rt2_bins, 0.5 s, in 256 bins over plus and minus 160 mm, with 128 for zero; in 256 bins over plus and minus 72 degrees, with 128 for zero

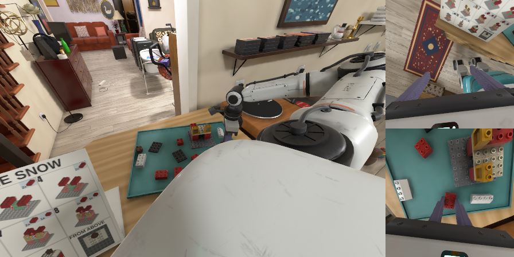R 208 -563 31, 0 0 -100, 39 -92 0, 30. L 269 258 382, 0 0 -100, 0 -100 0, 128. Base. Head -60 40. Camera 112 -74 532, 38 -66 -65, -87 -50 0

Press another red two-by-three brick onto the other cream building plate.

0 156 119 183 128 128 82 215 128 128 128 128 128 128 0 128 128 128 128 128
